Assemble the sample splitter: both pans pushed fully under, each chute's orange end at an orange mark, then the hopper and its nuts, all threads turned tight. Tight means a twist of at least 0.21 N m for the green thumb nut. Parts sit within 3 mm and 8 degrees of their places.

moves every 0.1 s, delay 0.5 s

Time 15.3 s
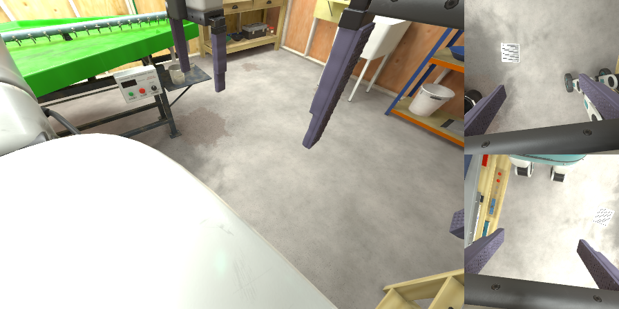C548 R539541282500600500431500573128e589486227 L485558368500600500569500427128e422498333 E546548

B543500500
B532500500
B519500500
B507500499
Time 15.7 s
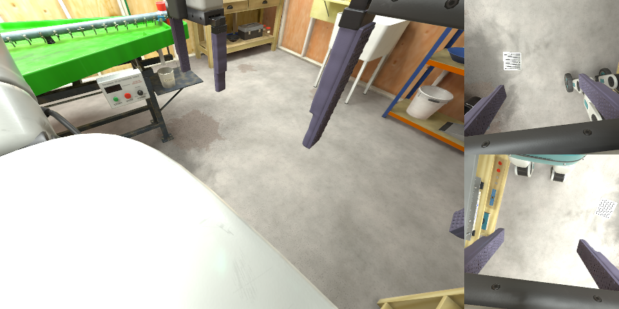C548 R539541282500600500431500573128e586486225 L485558368500600500569500428128e420498331 E546548

B500500495
B498500488
B499500480
B501500473
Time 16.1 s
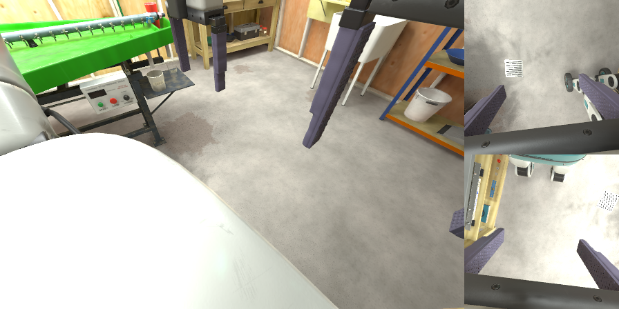C548 R539541282500600500431500573128e586486224 L485559368500600500569500428128e420498330 E546548

R501500500 B501500466
L501500500 B501500459
B500500452
R501500499 L501500500 B500500446
